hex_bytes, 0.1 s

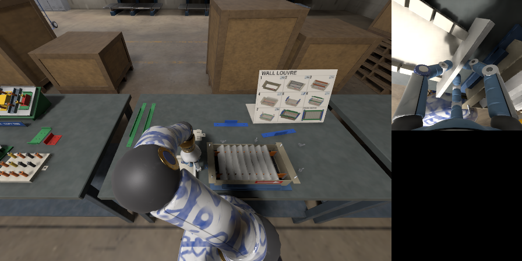R -4 655 354, 17 99 0, 99 -17 -1, 23, tips 0 -18 147, 17 10 147, -18 10 146. Base. Head 0 49. Camera 1547, 0 75 66, 100 0 0

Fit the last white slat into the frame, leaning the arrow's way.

8007F780E88A7FF800E628008128017F47F88018137F4800800800800800800
